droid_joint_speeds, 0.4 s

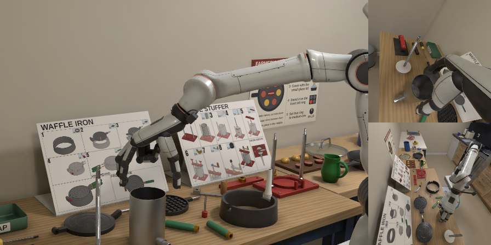R joints -48 9 97 -12 44 -9, 470 482 187, -1 0 -100, 69 72 -1, 125, tips 21 -7 176, 33 139 178, 9 140 178, -14 57 94, -30 55 84. Torso joints 445. Base. Camera -680 1251 691, 77 -59 -24, -60 -80 4

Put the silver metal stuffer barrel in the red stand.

[-0.01, 0.08, 0.20, 0.10, -0.36, 0.11, 0.12, 0.000, 0.010, 0.000, 0.002, -0.005, 0.000, -0.002, -0.008, 0.000, 0.000, 0.000, 0.000, 0.000, 0.000, 0.000, 0.000, 0.000, 0.000, 0.000]
